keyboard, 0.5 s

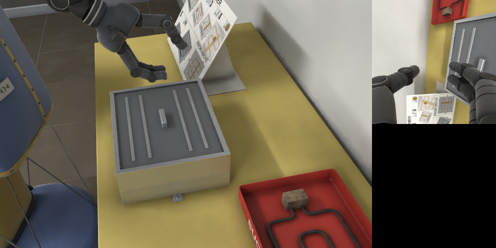R -63 460 777, 76 64 7, -63 76 -16, 60, tips 0 -42 177, 15 40 178, -15 41 178. Camera 1580, -3 65 76, 100 5 0

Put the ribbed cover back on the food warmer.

esc
